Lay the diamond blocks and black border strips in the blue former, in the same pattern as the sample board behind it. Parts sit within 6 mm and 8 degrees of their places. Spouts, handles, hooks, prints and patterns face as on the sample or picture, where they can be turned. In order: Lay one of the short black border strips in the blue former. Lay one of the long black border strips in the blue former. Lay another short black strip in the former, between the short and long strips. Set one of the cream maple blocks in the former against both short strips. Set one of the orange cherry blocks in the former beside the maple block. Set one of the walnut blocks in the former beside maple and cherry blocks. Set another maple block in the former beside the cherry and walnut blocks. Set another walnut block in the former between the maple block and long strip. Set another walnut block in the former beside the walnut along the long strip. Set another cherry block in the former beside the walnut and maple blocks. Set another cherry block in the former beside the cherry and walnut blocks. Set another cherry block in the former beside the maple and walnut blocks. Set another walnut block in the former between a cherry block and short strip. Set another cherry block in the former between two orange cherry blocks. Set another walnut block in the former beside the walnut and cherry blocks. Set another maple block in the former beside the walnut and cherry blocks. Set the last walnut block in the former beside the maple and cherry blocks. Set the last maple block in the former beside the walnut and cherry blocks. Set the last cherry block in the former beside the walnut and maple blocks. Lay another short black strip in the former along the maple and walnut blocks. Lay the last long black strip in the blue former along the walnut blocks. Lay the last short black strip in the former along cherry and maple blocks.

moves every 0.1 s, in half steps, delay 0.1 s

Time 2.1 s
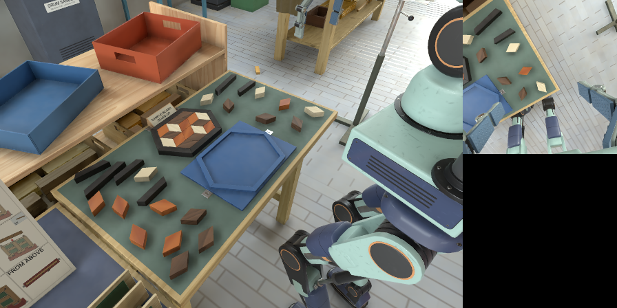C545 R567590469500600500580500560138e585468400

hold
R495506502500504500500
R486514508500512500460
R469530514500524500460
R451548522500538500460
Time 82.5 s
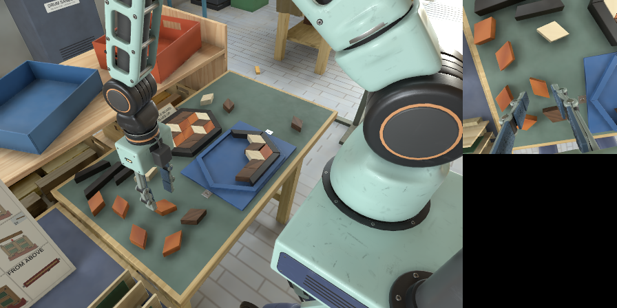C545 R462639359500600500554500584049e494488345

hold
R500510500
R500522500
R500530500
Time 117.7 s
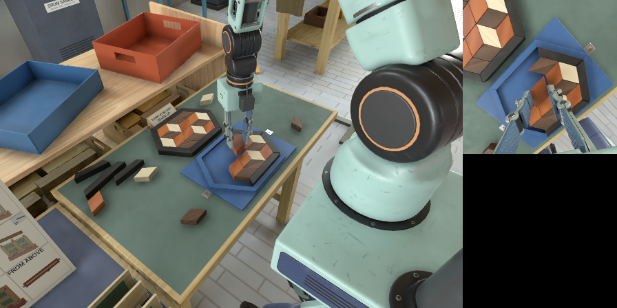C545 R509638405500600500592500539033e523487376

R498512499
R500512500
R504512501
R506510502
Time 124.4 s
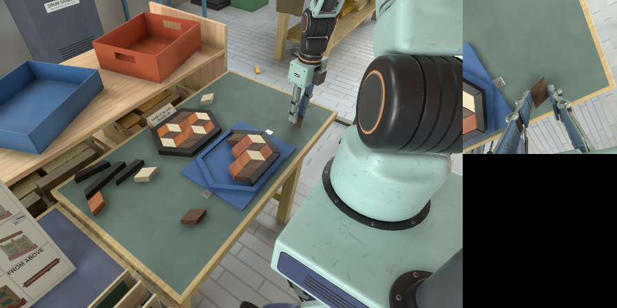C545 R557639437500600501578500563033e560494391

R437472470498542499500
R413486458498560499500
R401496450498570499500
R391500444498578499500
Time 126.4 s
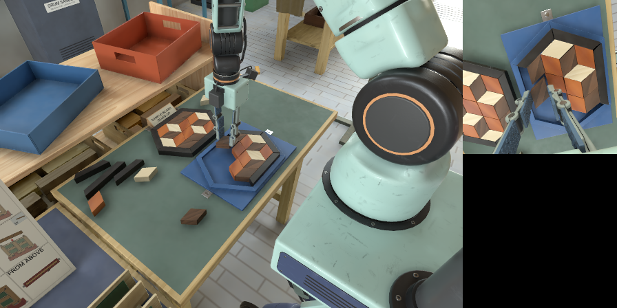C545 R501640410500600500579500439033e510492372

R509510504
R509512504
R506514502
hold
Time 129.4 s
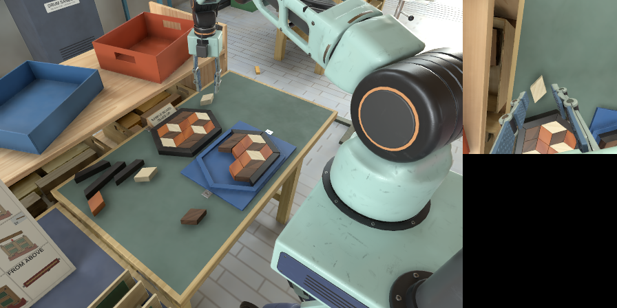C545 R485639473500600500598500481049e513534398

R492518499500498500500
R492528499
R496530500500498500500
R500524500
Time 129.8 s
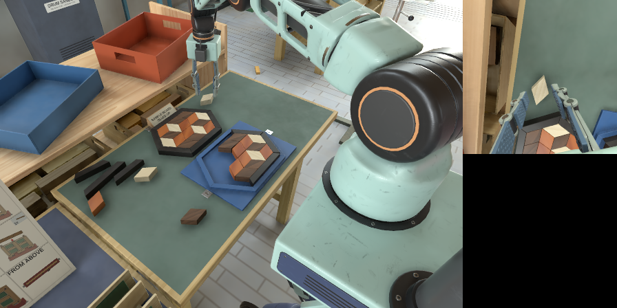C545 R484644473500600500598500482049e513539398

R500514500
R500506500
hold
hold
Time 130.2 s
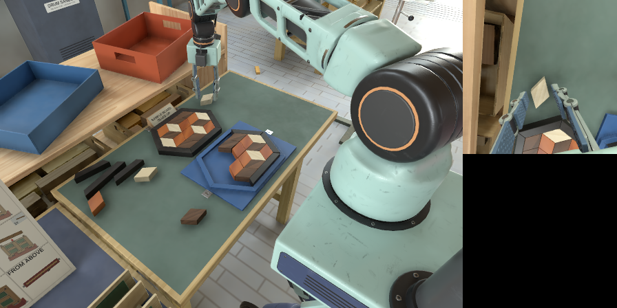C545 R484646473500600500598500482049e513540398

R500500500500500500481
hold
hold
hold
hold
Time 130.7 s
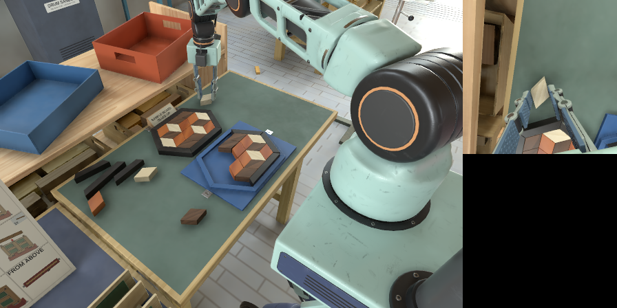C545 R484646473500600500598500482033e513540398

hold
R500500500500500500496
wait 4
R500490500
R501478498
R501462492500496500500
R505454482500488500500
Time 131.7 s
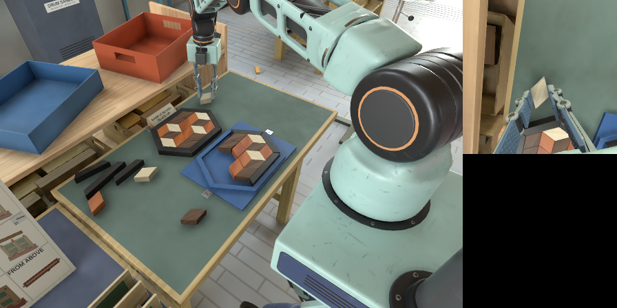C545 R484643473500600500598500482033e513535397

R509458460500472500500
R513472437498458499500
R520486409499442497500
R526494392501430498500
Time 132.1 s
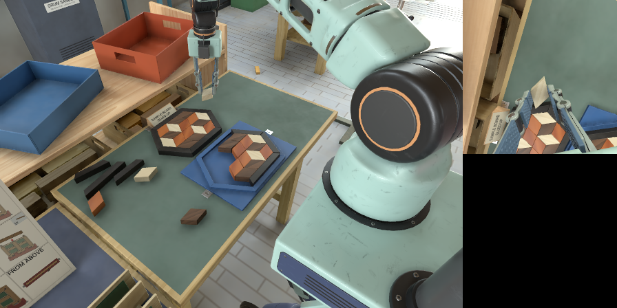C545 R486636463500600500600500506033e513516392

R526498380498424499500
R527498378498424499500
R529500378498422499500
R531500379496422499500
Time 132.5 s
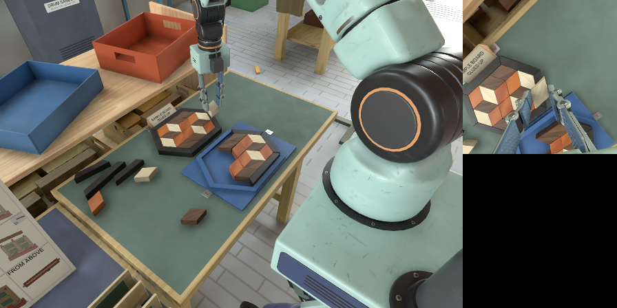C545 R492635438499600502581500558033e518497383

R529502383496424499500
R529506385498426499500
R526508398498434499500
R519510415498446499500
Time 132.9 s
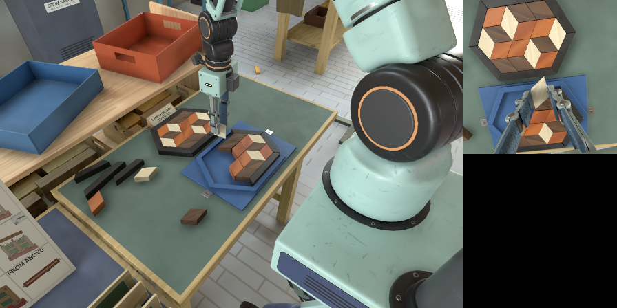C545 R498636413500600501537499593033e523488378

R512508445498464499500
R509508465498476499500
R504504484
hold
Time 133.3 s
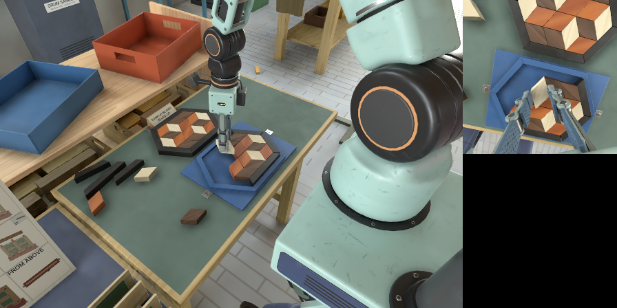C545 R501638402500600500513500599033e523487376

hold
R500500500500500500500
hold
R502504501
R504510501
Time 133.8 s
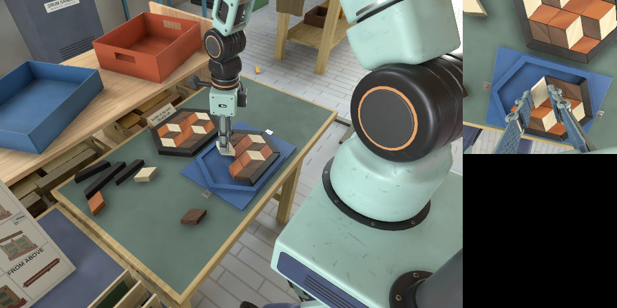C545 R501638402500600500513500599033e523487377

R504514501
R502514501
R504512500
R506510502
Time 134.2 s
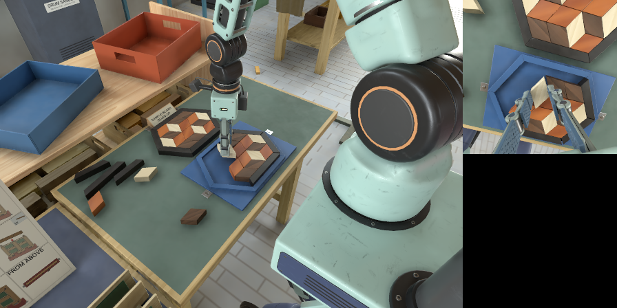C545 R502641402500600500513500599033e523489378

R506510502
R501512503
R500510500
R498506499500500500510
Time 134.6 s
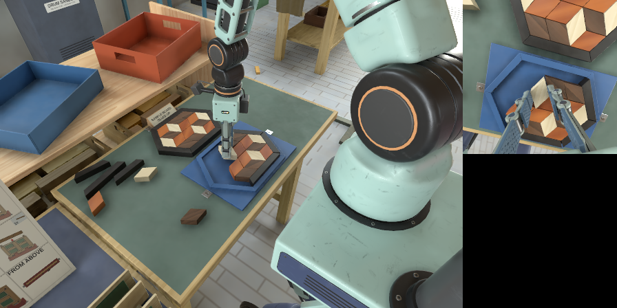C545 R502643403500600500513500599033e522491380

R500502500500500500506
R500500500
hold
hold
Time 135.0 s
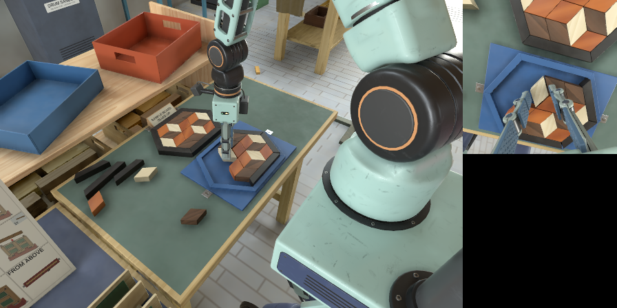C545 R502644403500600500513500599039e522491380

hold
R500490496
R495482490500500500510
R488478474
R482480452500498500500
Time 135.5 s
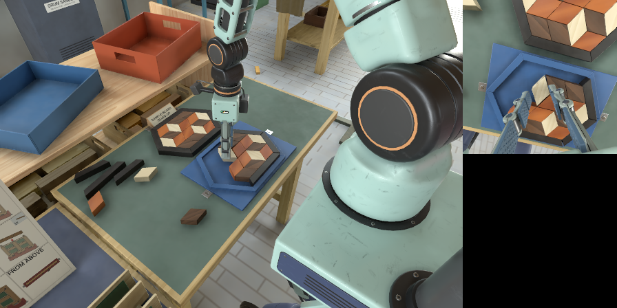C545 R502641401500600500513500599046e522488377

R471486429
R465496412500498500500
R458500401500496500500
R457500394498496499500
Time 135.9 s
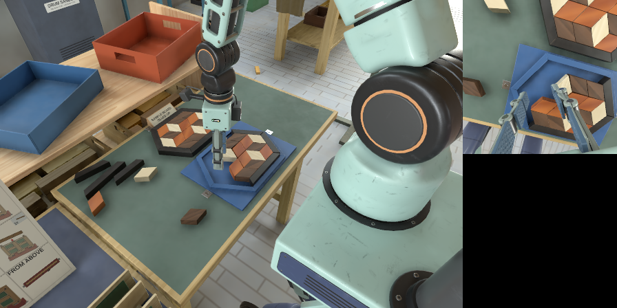C545 R495639385500600500511500599049e513484366

R459500395498496499500
R460500397
R464500409500498500500
R470500427500496500500
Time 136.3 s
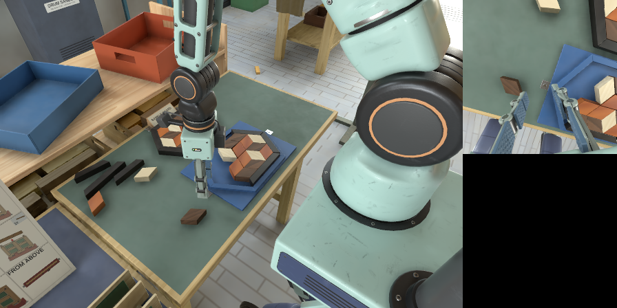C545 R485639362500600500509500600049e502483350

R481500450
R488500470
R494500487
R497500497
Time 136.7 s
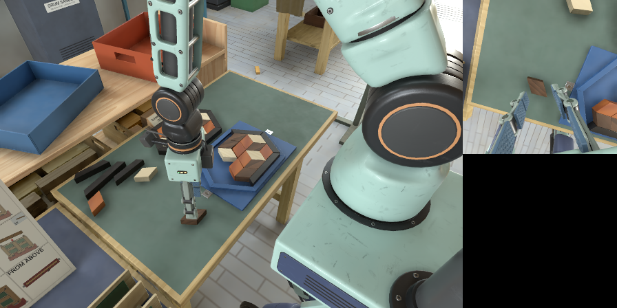C545 R481639353500600501507499600049e499483344

hold
hold
R500512500
R498522499
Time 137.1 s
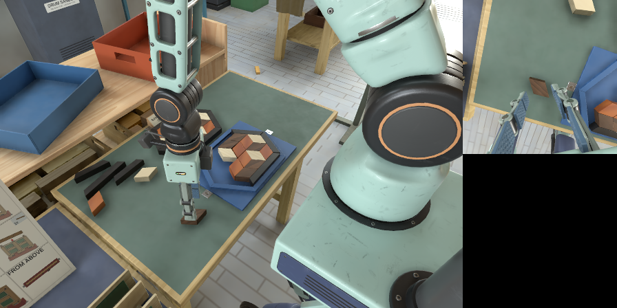C545 R481639353500600500507500600049e499484345

R496530499
R498532499
R500528500
R500518500
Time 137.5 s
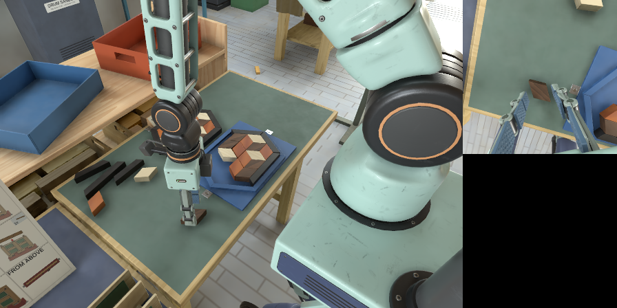C545 R481645353500600500507500600049e494489347

hold
hold
R500500500500500500481
hold
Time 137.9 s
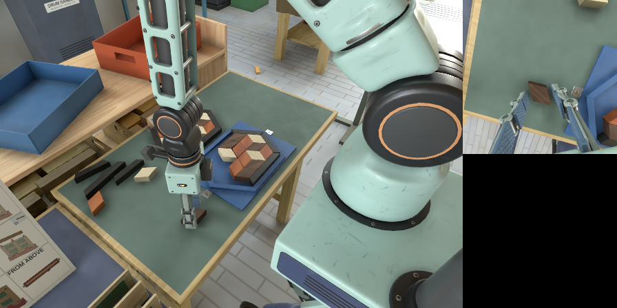C545 R481647353500600500507500600049e493490347

hold
hold
hold
hold
R500490500500500500496
